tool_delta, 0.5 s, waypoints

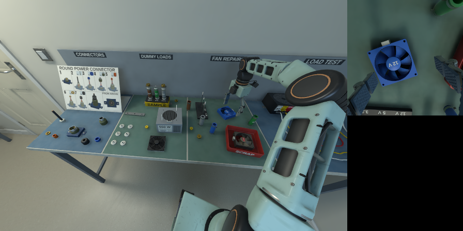R 377 510 557, 5 100 -2, 31 -3 -95, 112. Camera 590, 0 72 69, 100 0 0

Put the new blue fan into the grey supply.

R507475506504495493500
